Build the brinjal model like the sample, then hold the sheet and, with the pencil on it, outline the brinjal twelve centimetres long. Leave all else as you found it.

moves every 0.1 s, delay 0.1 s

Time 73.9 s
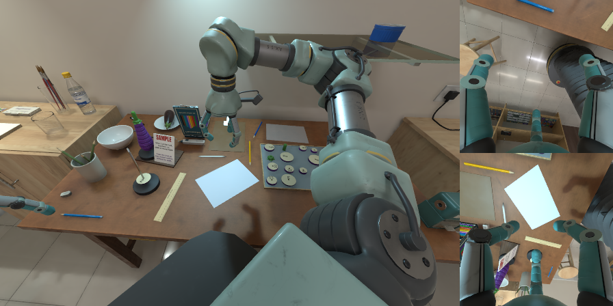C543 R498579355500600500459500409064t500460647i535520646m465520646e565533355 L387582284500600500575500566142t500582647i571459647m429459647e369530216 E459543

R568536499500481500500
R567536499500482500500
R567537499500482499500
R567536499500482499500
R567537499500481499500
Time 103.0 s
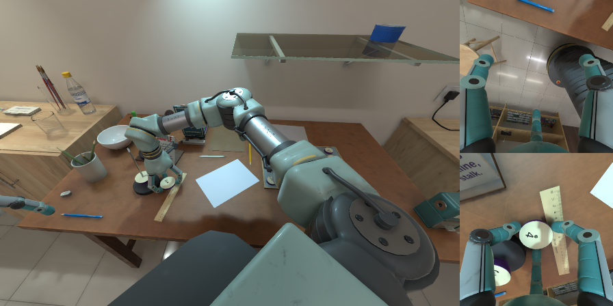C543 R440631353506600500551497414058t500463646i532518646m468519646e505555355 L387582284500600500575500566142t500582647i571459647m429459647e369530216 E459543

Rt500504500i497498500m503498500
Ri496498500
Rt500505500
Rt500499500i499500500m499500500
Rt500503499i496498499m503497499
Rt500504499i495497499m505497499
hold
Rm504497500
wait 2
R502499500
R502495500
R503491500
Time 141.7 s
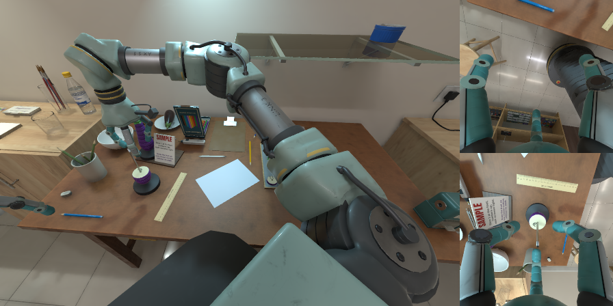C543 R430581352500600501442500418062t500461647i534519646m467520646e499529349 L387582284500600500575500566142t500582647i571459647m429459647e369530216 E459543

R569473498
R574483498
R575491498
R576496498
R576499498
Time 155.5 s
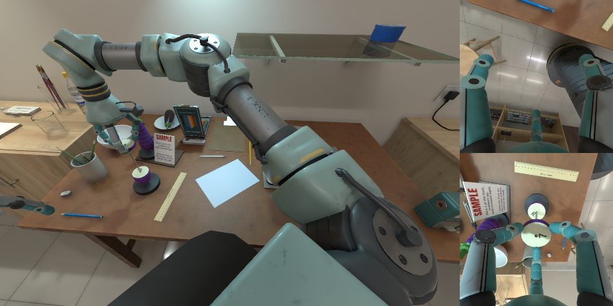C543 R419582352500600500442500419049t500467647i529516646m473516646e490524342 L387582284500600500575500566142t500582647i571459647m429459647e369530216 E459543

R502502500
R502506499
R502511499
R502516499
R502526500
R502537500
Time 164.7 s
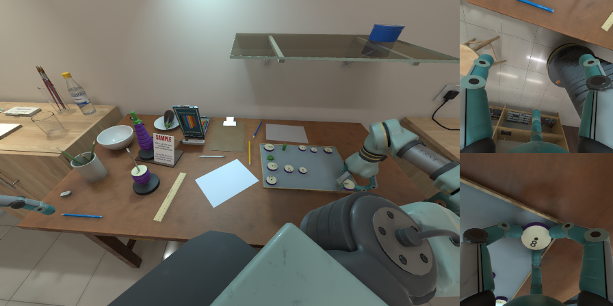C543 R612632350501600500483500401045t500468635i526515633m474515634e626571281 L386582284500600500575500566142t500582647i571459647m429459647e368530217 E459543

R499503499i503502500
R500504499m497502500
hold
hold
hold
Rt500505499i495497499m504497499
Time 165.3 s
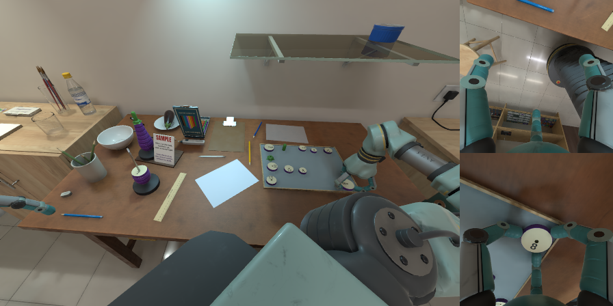C543 R612633350501600500483500401050t500467634i529517633m472517633e626572281 L387583284500600500575500566142t500582647i571459647m429459647e368530217 E459543

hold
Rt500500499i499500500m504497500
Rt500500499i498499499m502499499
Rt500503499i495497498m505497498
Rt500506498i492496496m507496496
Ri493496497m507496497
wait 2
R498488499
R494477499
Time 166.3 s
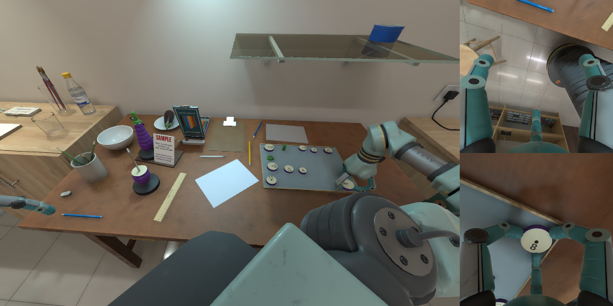C543 R612633350501600500483500401046t500469633i527515632m473515632e626572281 L387583284500600500575500566142t500582647i571459647m429459647e368530217 E459543

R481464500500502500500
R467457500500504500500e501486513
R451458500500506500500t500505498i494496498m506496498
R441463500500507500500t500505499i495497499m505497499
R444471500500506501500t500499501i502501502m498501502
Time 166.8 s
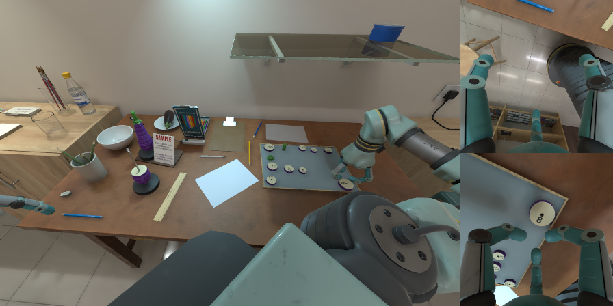C543 R601620351501600500479500402029t500476630i519511630m481510629e626567284 L386582284500600500575500566142t500582647i571459647m429459647e368530217 E459543

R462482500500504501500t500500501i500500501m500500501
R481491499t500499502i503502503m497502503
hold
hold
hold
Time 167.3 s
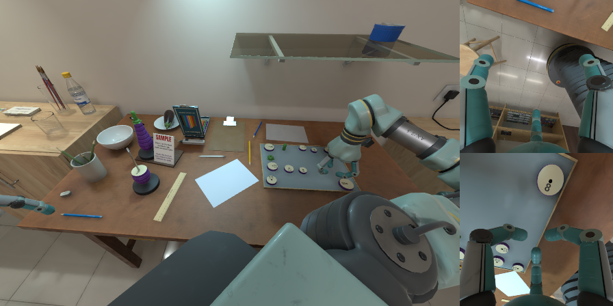C543 R589614351500600500474500403032t500476632i521512632m480512632e625565291 L387582284500600500575500566142t500582647i571459647m429459647e368530217 E459543

R508500499500498500500t500495500i505503500m495503500
R518501498500497500500t500490504i510506504m490506504
R534504498500494500500t500490504
R545506497500492500500
R551510497501490500500e504498479
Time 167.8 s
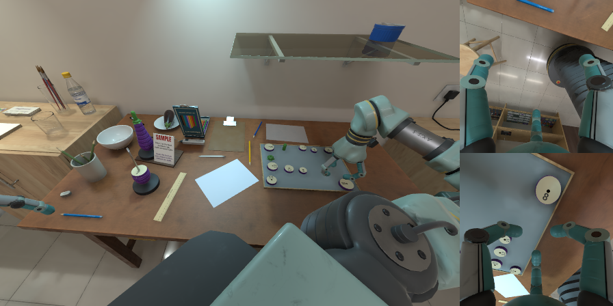C543 R595615351500600500478500402052t500466636i530517636m471517636e626564289 L387582284500600500575500566142t500582647i571459647m429459647e368530216 E459543

R550514497501490500500e503501481
R538518498e501506488
R524519498
R511514498
hold
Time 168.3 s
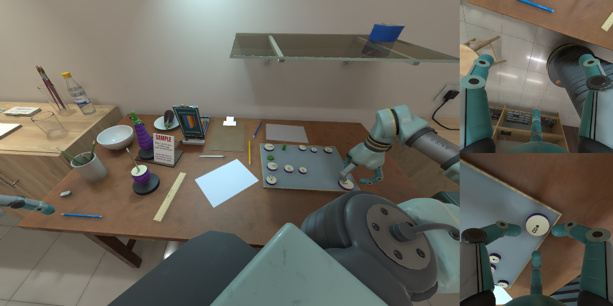C543 R611622350499600500488500401054t500465636i531518637m470517636e627565282 L386582284500600500575500566142t500582647i571459647m429459647e368530217 E459543

R501502499
hold
hold
hold
R499506499
R498513499
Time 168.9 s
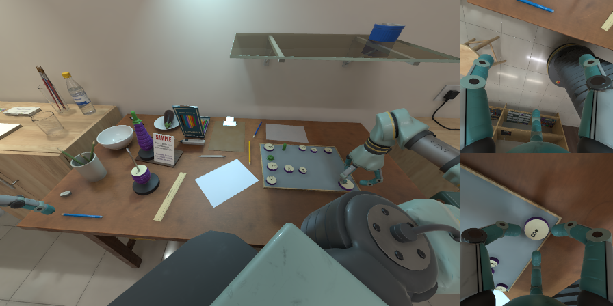C543 R611623350500600500488500401054t500465636i531518637m470517636e627566281 L386582284500600500575500566142t500582647i571459647m429459647e368530217 E459543

R498519498
R499521498t500502498i498499497m502499497
R499518499t500504497i497498499m503499499
R499514499t500506497i494497499m505497499
R500509499t500500501i499499500m501499500
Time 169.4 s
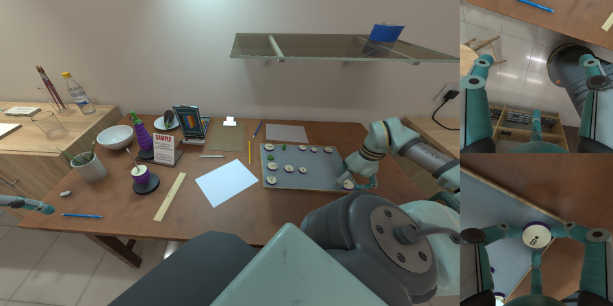C543 R611631350500600500488500401049t500468634i528516635m472517635e626569281 L386582284500600500575500566142t500582647i571459647m429459647e368530217 E459543

R500506499t500501500i497498498m503498498e498507503
Rt500502500i497498498m503498498
R500502499500499500500t500504498i495497498m504498498
Rt500501499i499499499m501499499
Rt500502499i498498499m502499499
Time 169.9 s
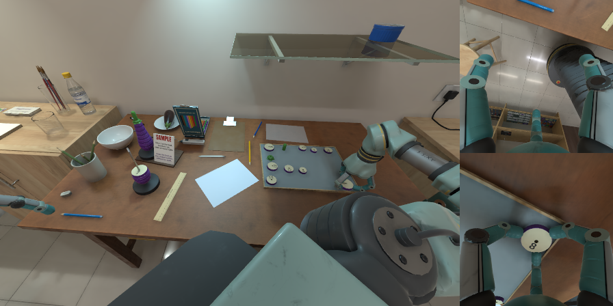C543 R611633351500600500488500401046t500469634i527516634m473515634e626571282 L387582284500600500575500566142t500582647i571459647m429459647e368530217 E459543

Rt500504498i495497498m505497498
Rt500505498i495496498m506497498
hold
Ri495496499
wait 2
R500496499
R500492499
R500487499
R499482498
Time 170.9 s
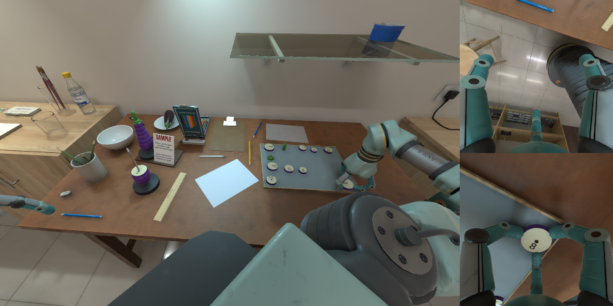C543 R611632350500600500489500401046t500469633i527515634m474516633e626570281 L387582284500600500575500566142t500582647i571459647m429459647e368530217 E459543

R494474499500501500500
R486468499
R475467499500503500500e500489511
R465470499500504500500t500505498m504496499e499494513
R458474499500505500500e497496519
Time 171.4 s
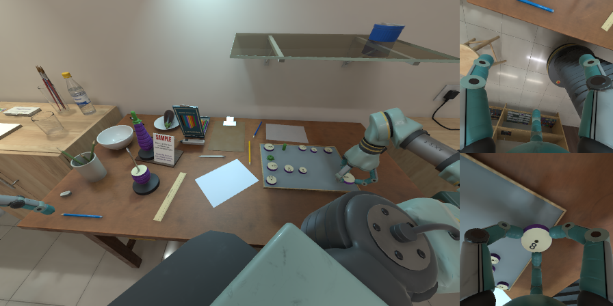C543 R606622350500600500487500401046t500469633i527515634m474516633e627566282 L386582284500600500575500566142t500582647i571459647m429459647e368530217 E459543

R455475500500505500500e496496523
R454476500500504500500e495496526
R454476500500504500500
R454476499500504500500
R453476499500505500500
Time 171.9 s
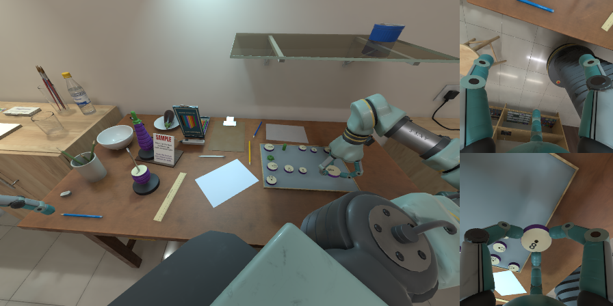C543 R589613351501600500481500402046t500469633i527515634m473515634e625564290 L387582284500600500575500566142t500582647i571459647m429459647e368530217 E459543

R453476500500505501500
R453477500500505501500
R453478500500504501500e485496540
R453478499500504500500
R453478499500504500500
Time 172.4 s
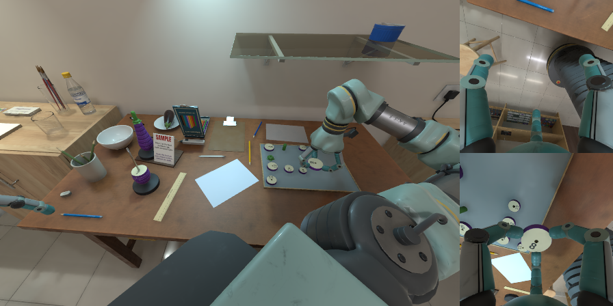C543 R570604351500600500475500403046t500469633i527515634m473515634e622561303 L387582284500600500575500566142t500582647i571459647m429459647e368530217 E459543

R453477499500504500500
R453478499500504500500
R452478499500504501500
R452479500500504501500
R452479499500504501500
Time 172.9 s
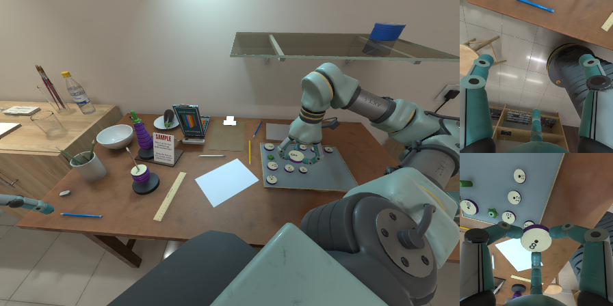C543 R552596351501600500469501405046t500469633i527515634m473515634e614557320 L387581284500600500575500566142t500582647i571459647m429459647e369529216 E459543

R453479500500504500500t500506497i496495498
R453479499500505500500
R452480499500505500500e462473536
R452480499500505501500
R452480499500504501500
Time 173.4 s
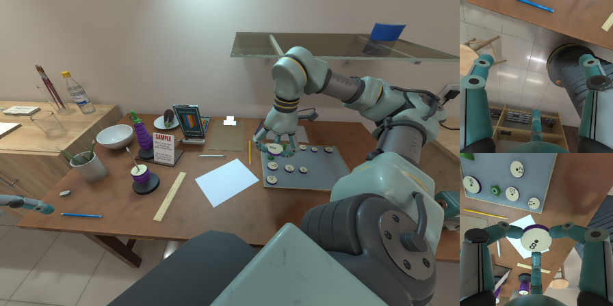C543 R533588352501600500463500407046t500469633i527515634m474515634e601549335 L387582284500600500575500566142t500582647i571459647m429459647e369530216 E459543

R452481499500504501500
R451481499500504500500
R451482498500505500500
R451482499500505500500
R451484498500505501500e452479520
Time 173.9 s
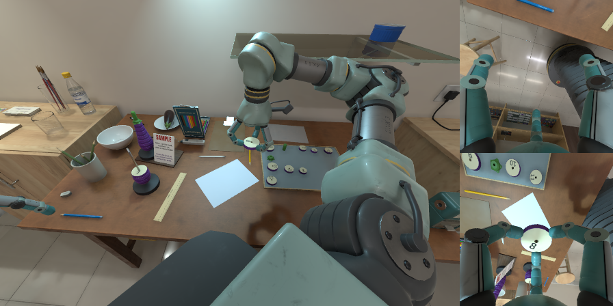C543 R514582352501600500458500409046t500469633i527515634m474515634e584540347 L387582284500600500575500566142t500582647i571459647m429459647e369530216 E459543

R451484498500504501500
R450485498500504501500
R450486498
R450488498500503500500
R450489497500503500500
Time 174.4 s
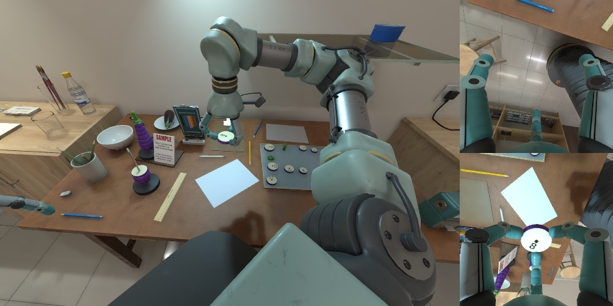C543 R495576352500600500453500412046t500469633i527515634m474515634e566532354 L387582284500600500575500566142t500582647i571459647m429459647e369530216 E459543

R450490497500503500500
R449491497500503501500
R449493498501503501500
R449494498501503501500
R449496498501503500500
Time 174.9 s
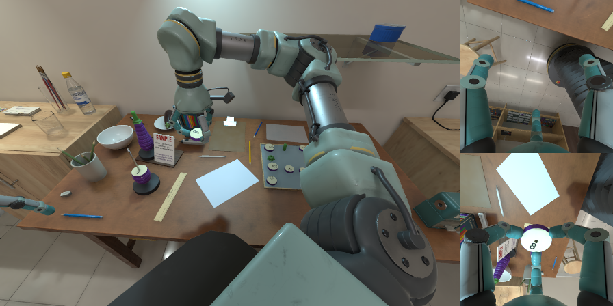C543 R475573351500600500449500414046t500469633i527515634m474515634e546528357 L387582284500600500575500566142t500582647i571459647m429459647e369530216 E459543

R449497498500503500500
R449498498
R450500499500502501500
R450501499500502501500
R450503500501502501500
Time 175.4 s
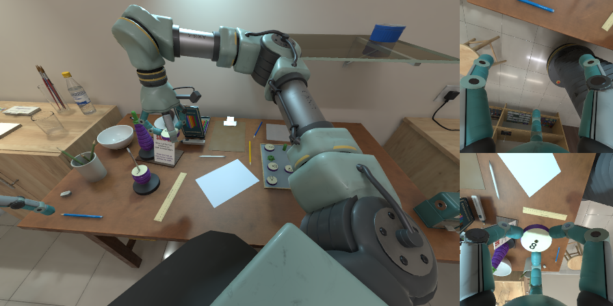C543 R455573351501600499446500416046t500469633i527515634m474515634e526526356 L387582284500600500575500566142t500582647i571459647m429459647e369530216 E459543

R450504500501502501500
R450505500501502500500
R450505500500502500500
R450506500500502500500i496496499m504496499
R452507500500502501500
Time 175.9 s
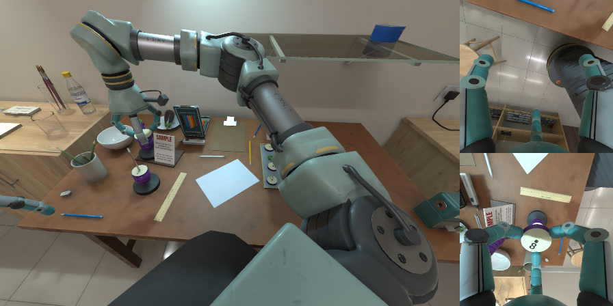C543 R435575351501600500444500417046t500469633i527515634m474515634e506526351 L387582284500600500575500566142t500582647i571459647m429459647e369530216 E459543

R458511500501502501500
R467516500
R479522500
R489523500
R496518500
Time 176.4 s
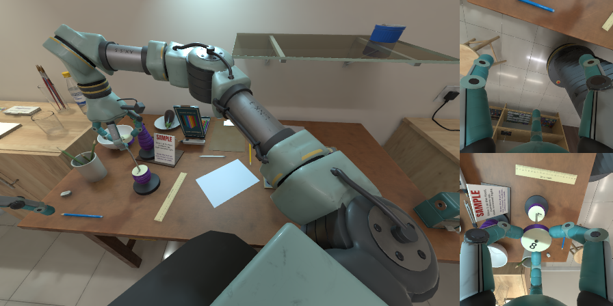C543 R420581352501600500442500418046t500469633i527515634m474515634e491529344 L387582284500600500575500566142t500582647i571459647m429459647e369530216 E459543

R499510499
hold
hold
R502499499
hold
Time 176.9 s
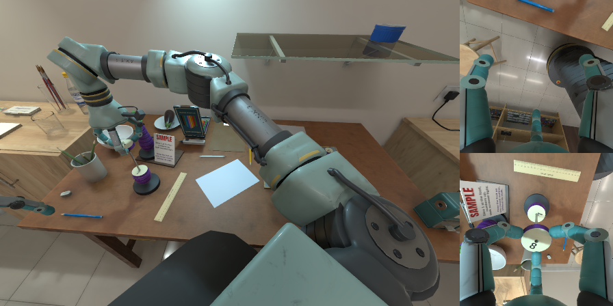C543 R419585352500600500442500418046t500469633i527515634m474515634e489532344 L387582284500600500575500566142t500582647i571459647m429459647e369530216 E459543

R502499500
hold
hold
hold
R503499500
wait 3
R502499499
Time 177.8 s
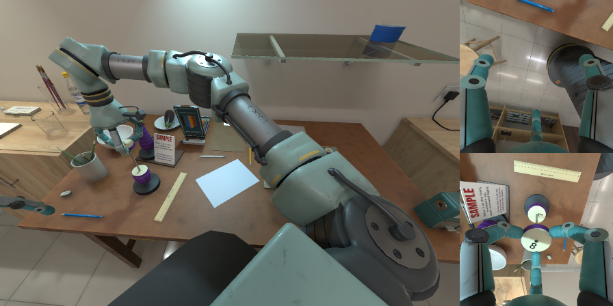C543 R420585352500600500442500418046t500469633i527515634m474515634e490532345 L387582284500600500575500566142t500582647i571459647m429459647e369530216 E459543

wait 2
R502502500
R503505500
R503508500
R502512499
R502520499
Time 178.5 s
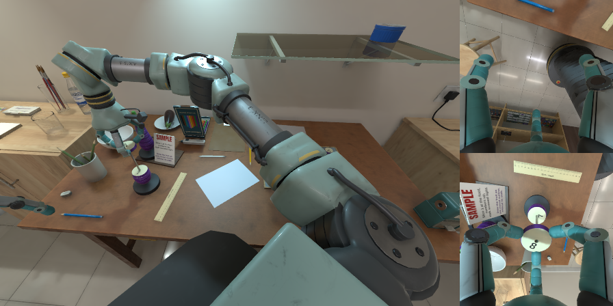C543 R420587352500600500442500418046t500469633i527515634m474515634e490533345 L387582284500600500575500566142t500582647i571459647m429459647e369530216 E459543

R502530499
R502540500
R501546500t500503499i492496494m508496494
R502544501t500505499i489496494m511495494
R502536501
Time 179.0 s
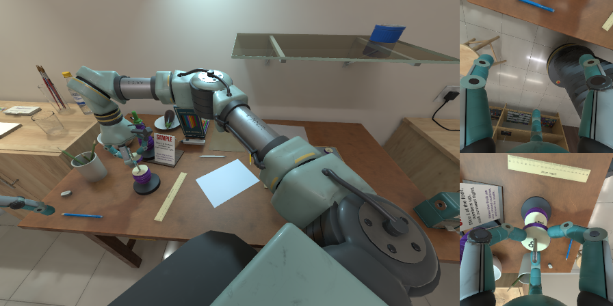C543 R420600352501600500442500418036t500475631i524512632m477512632e491541347 L387582284500600500575500566142t500582647i571459647m429459647e369530216 E459543

R502522500t500500502i498500501m502500501
Rt500493504i508505506m492505506
R501503499t500487506i513508508m487508508
Ri512507506m488507506
hold
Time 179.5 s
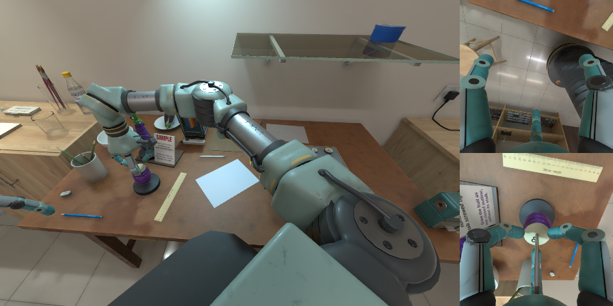C543 R420608352500600500442500418046t500468635i526515636m474515636e491547348 L387582284500600500575500566142t500582647i571459647m429459647e369530216 E459543

hold
Ri501500500
hold
hold
hold
R502488499t500501499i499500500m501499500
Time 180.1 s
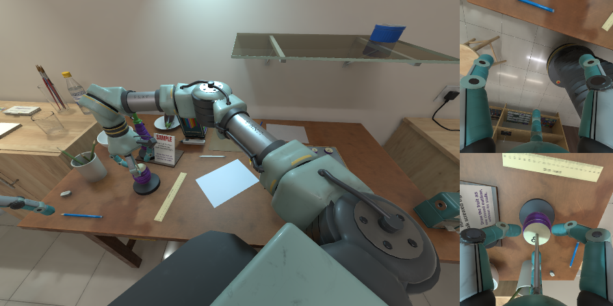C543 R420608352500600500442500418055t500465637i531518637m469518637e491547348 L387582284500600500575500566142t500582647i571459647m429459647e369530216 E459543

R503475500t500504499i496498499m504497499
R508456501t500501498i498499497m502499497
R515444504t500501500i498499499m502499499
R529443509500501500500t500503499i496498499m504498499
R544452514t500500499i501500499m499500499
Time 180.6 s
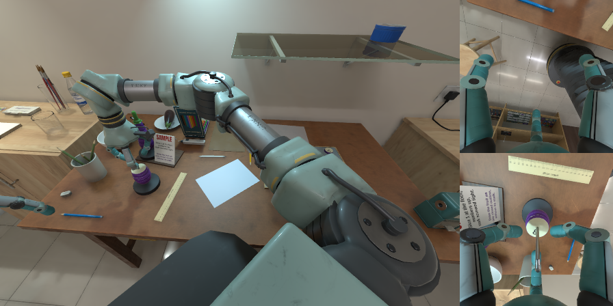C543 R422598352500600500442500418050t500467635i528516635m472516636e492541348 L387582284500600500575500566142t500582647i571459647m429459647e369530216 E459543

R557473519499503500500t500499501i499499499m501500499
R565494521499504500500t500498500i502501499m498501499
R567513522499505500500
R566525522500505500500
R565532521500504500500m499501500
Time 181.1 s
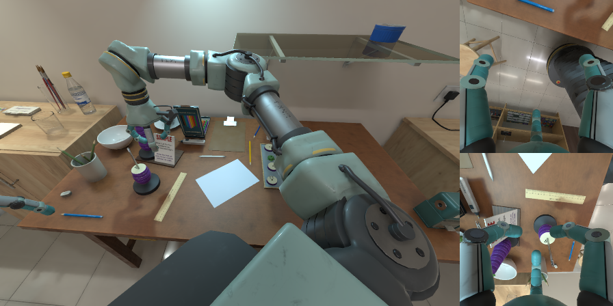C543 R441588359500600500439500420049t500467635i528516634m472516635e512535355 L387582284500600500575500566142t500582647i571459647m429459647e369530216 E459543

R564534521500504500500
R564535520
R564535521500504499500
R564534521500504499500
R565532522500504499500
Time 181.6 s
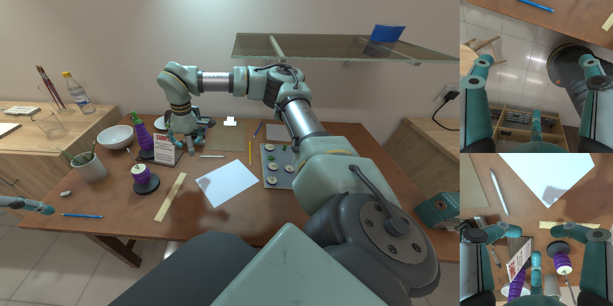C543 R466602368500600500435500424050t500467635i529516634m471517634e537543360 L387582284500600500575500566142t500582647i571459647m429459647e369530216 E459543

R566528523500503500500
R567524524500503500500
R568518525500503500500
R569515525500503500500
R569510527
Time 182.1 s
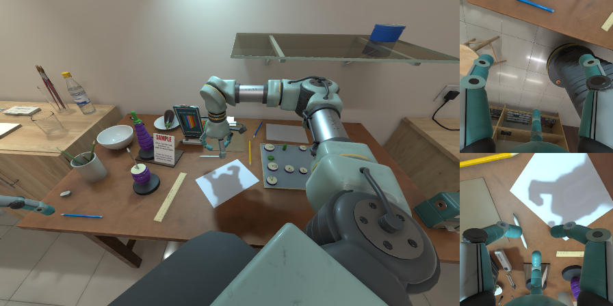C543 R492613377500600500432500427050t500467635i529516634m471517634e560550358 L387582284500600500575500566142t500582647i571459647m429459647e369530216 E459543

R569507527500502500500
R569504529500502499500
R569503530
R568503531500502499500
R567503532500502500500
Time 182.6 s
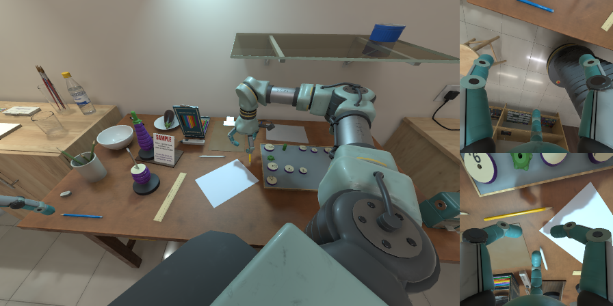C543 R519617389500600500430500429050t500467635i529516634m471517634e578551351 L387582284500600500575500566142t500582647i571459647m429459647e369530216 E459543

R566504533501503500500
R562507532501503500500
R547513524
R530518515
R515515507
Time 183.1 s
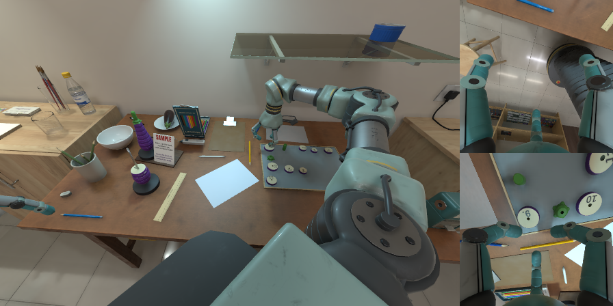C543 R543620402499600500427499431050t500467635i529516634m471517634e587553346 L387582284500600500575500566142t500582647i571459647m429459647e368530216 E459543

R506509503
hold
hold
hold
hold
hold
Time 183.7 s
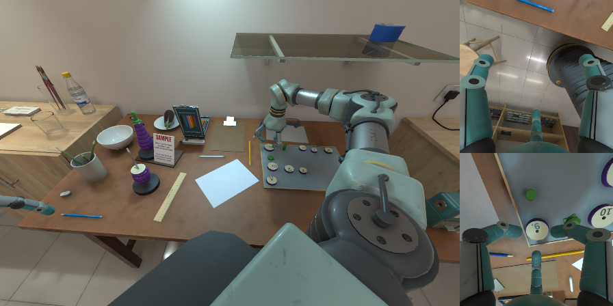C543 R547624404500600500427500432050t500467635i529516634m471517634e587554346 L387582284500600500575500566142t500582647i571459647m429459647e368530216 E459543

R499498498
R498497498
hold
hold
R499498498
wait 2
R499506498
R499513498
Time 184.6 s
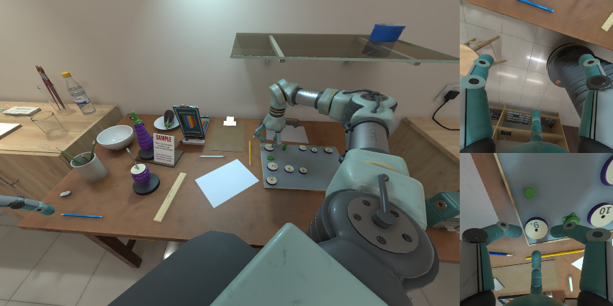C543 R547624403500600500427500432050t500467635i529516634m471517634e587554346 L387582284500600500575500566142t500582647i571459647m429459647e369530216 E459543

R498520498
R499521499t500502498i498499498m502499498
R501515497t500503499i497498499m503498499
R503508495t500502499i499499499m501499499
R504502494i498499499m502498499
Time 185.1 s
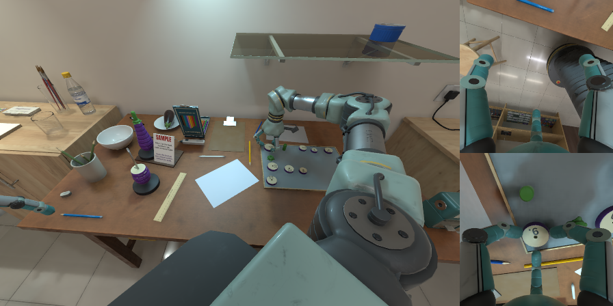C543 R546631403500600500427500432047t500469633i527516633m473516633e586556347 L387582284500600500575500566142t500582647i571459647m429459647e369530216 E459543

R504500493i500500499m500500499
R504500494
R504500494i501501500
R502502496
R501503498
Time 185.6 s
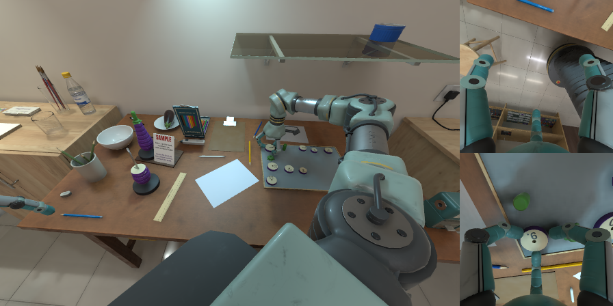C543 R548632401500600500427500432046t500469633i526515632m473515632e588556345 L387582284500600500575500566142t500582647i571459647m429459647e368530216 E459543

hold
Rt500500499
Rt500499500i499500500
Rt500502500i496498499m504498499
Rt500504499i494496498m506496498
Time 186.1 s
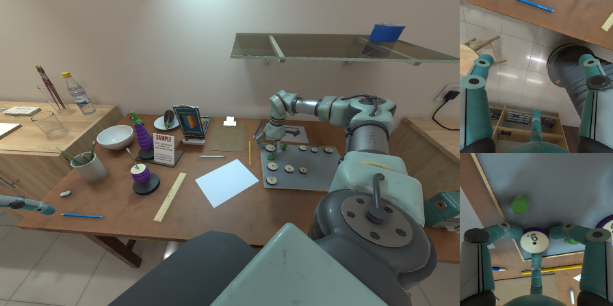C543 R548633401500600500427500432047t500469633i527516632m473516632e588556345 L387582284500600500575500566142t500582647i571459647m429459647e369530216 E459543

Rt500505498i493496497m507495497
Rt500505498m507495497
Rt500506497
hold
Rm506494497
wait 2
R499493499
R499486499
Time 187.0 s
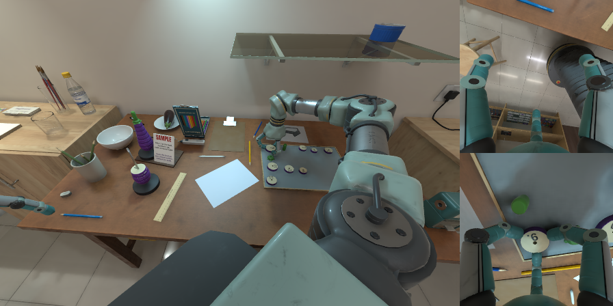C543 R548633401500600500427500432042t500469633i523513631m474516632e588556345 L387582284500600500575500566142t500582647i571459647m429459647e368530216 E459543

R499473499
R497463497
R483460488
R466463478
R449473468
